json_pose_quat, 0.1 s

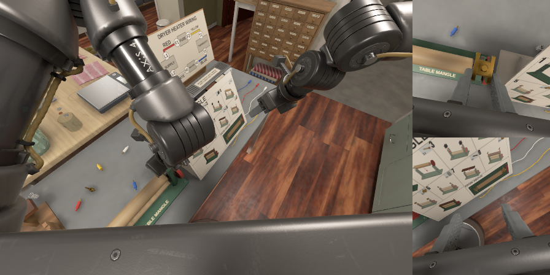R 484 -203 308, 37 21 -91, 49 -87 0, 64. L 346 121 232, 27 33 -91, 77 -64 0, 30. Base. Camera 121 -4 693, 56 -3 -83, -5 -100 0
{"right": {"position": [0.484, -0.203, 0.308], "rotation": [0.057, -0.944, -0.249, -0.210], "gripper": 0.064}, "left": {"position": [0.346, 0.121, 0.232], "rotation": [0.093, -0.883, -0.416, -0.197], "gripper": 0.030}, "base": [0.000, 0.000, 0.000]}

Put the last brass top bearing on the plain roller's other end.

{"left": {"position": [0.345, 0.121, 0.219], "rotation": [0.093, -0.885, -0.412, -0.197], "gripper": 0.000}}
